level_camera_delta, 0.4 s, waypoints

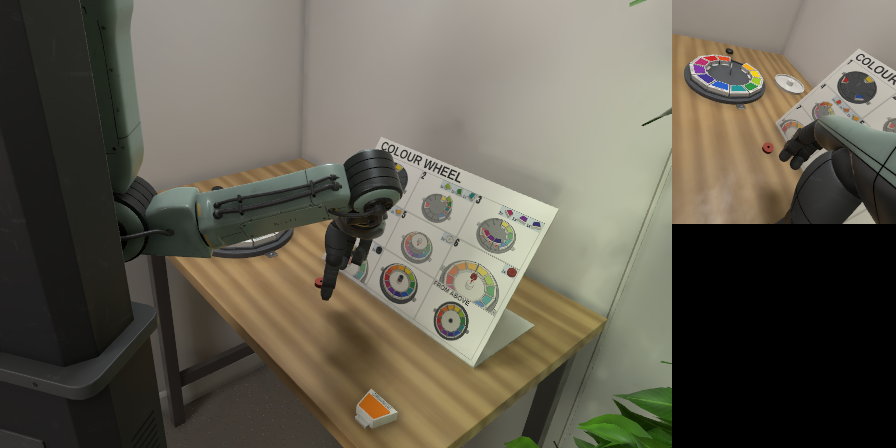R 21 496 740, -19 98 -2, 17 6 98, 86, tips 19 3 149, 31 108 150, 8 108 150, -14 49 80. Base. Camera 615, 2 47 88, 100 -5 0

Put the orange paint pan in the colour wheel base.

R560532351499554487501t500499500i500500500m500500500r500500500 B500500500
